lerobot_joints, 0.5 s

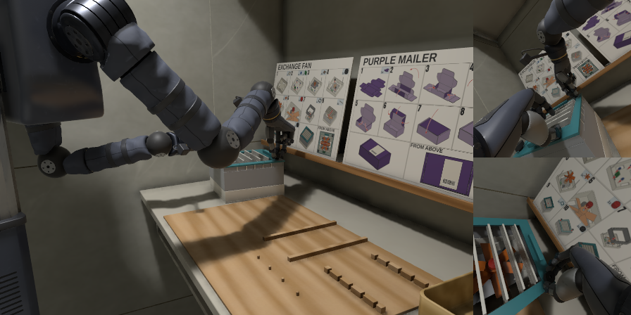R joints 35 17 -23 85 20 -76 14, 646 -183 941, 0 1 -100, 99 12 0, 18, tips 15 31 124, 24 64 125, 6 64 125, -9 40 62, -20 39 56. L joints 6 1 -47 99 -56 -36 60, 524 -83 945, 70 -21 -69, -66 19 -73, 11, tips 15 -29 124, 15 -66 125, 6 -44 74, -10 -40 66, -21 -40 59. Torso joints 785. Base. Camera -275 -886 1189, 71 67 -22, 69 -73 -3
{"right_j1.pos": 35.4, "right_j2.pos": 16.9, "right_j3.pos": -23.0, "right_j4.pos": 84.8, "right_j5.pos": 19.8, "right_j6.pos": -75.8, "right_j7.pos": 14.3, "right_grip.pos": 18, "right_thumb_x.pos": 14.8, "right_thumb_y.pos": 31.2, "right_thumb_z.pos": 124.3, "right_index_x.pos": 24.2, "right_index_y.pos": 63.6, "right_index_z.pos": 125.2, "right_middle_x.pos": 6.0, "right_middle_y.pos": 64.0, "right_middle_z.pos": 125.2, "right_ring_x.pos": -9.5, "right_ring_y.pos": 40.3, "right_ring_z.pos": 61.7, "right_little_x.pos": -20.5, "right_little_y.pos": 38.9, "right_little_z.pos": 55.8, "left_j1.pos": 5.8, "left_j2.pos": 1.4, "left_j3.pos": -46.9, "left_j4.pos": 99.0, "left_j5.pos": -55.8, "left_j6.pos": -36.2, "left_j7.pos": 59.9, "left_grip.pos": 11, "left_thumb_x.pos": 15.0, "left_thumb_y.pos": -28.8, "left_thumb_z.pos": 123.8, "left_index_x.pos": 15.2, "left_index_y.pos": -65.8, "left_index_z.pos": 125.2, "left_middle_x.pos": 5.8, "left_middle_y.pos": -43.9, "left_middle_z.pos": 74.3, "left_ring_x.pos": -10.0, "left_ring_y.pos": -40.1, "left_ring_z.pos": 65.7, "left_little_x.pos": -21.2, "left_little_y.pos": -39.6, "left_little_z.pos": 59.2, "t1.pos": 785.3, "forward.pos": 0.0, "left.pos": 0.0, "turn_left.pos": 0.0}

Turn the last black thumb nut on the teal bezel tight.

{"right_j1.pos": 35.8, "right_j2.pos": 13.6, "right_j3.pos": -24.5, "right_j4.pos": 84.9, "right_j5.pos": 7.3, "right_j6.pos": -80.9, "right_j7.pos": 30.7, "right_grip.pos": 25, "right_thumb_x.pos": 14.6, "right_thumb_y.pos": 27.4, "right_thumb_z.pos": 124.4, "right_index_x.pos": 24.2, "right_index_y.pos": 67.6, "right_index_z.pos": 125.3, "right_middle_x.pos": 6.0, "right_middle_y.pos": 68.0, "right_middle_z.pos": 125.6, "right_ring_x.pos": -9.5, "right_ring_y.pos": 40.2, "right_ring_z.pos": 62.3, "right_little_x.pos": -20.5, "right_little_y.pos": 38.9, "right_little_z.pos": 56.3, "left_j1.pos": 5.8, "left_j2.pos": 1.4, "left_j3.pos": -46.9, "left_j4.pos": 98.0, "left_j5.pos": -56.1, "left_j6.pos": -36.0, "left_j7.pos": 60.2, "left_grip.pos": 32, "left_thumb_x.pos": 13.8, "left_thumb_y.pos": -9.0, "left_thumb_z.pos": 125.7, "left_index_x.pos": 14.9, "left_index_y.pos": -65.5, "left_index_z.pos": 125.1, "left_middle_x.pos": 5.7, "left_middle_y.pos": -44.0, "left_middle_z.pos": 74.5, "left_ring_x.pos": -10.0, "left_ring_y.pos": -40.2, "left_ring_z.pos": 65.5, "left_little_x.pos": -20.9, "left_little_y.pos": -39.6, "left_little_z.pos": 59.2, "t1.pos": 784.3, "forward.pos": 0.0, "left.pos": 0.0, "turn_left.pos": 0.0}
